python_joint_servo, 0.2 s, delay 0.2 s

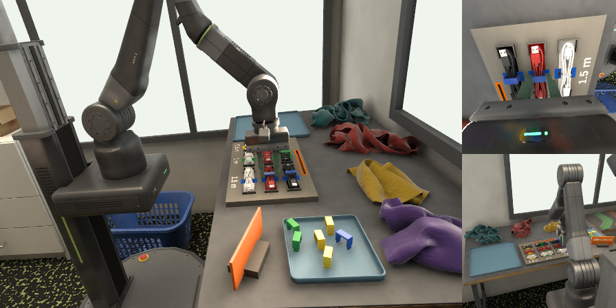R joints 6 43 92 0 45 84, 529 -118 39, 1 0 -100, -100 0 -1, 28. Torso joints 422. Base. Camera 510 -841 433, -10 90 -41, 99 6 -11
arm.servo_j([0.110, 0.745, 1.605, -0.005, 0.782, 1.460])
arm.gripper.move(0.028)
torso.move(0.422)
base.move(0.000, 0.000, 0.000)

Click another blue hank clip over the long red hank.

arm.servo_j([0.113, 0.742, 1.597, 0.005, 0.799, 1.450])
arm.gripper.move(0.043)
